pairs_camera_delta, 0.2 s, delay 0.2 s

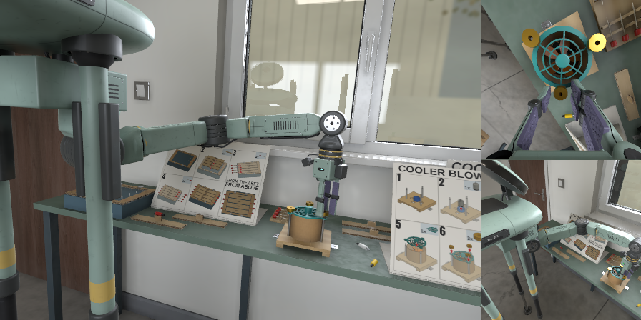R 242 141 825, -6 98 16, 71 -8 70, 36. Base. Camera 1114, 6 -99 -16

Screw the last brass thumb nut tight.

position x=+0 y=+0 z=+0 rotation rx=-1.8 ry=+30.5 rz=+5.0 grip=-21 | base forward=+0 left=+0 turn_left=+0.0
